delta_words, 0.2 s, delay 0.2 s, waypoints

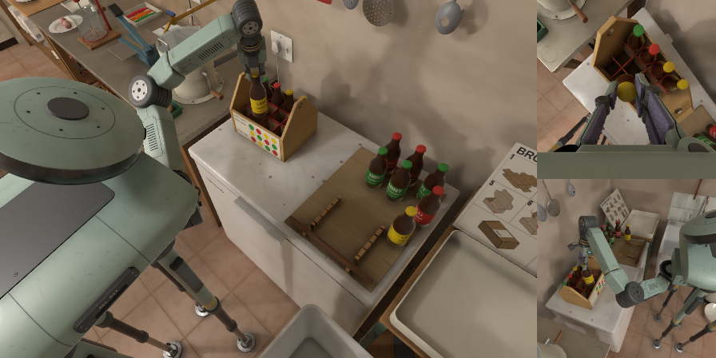R -98 638 898, -3 94 33, 100 1 9, 27. Base. Camera 945, -7 81 59, 100 8 0

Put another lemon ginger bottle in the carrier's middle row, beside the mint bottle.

R left 16 down 3 away 70 ccw 9 close 27 B499500500
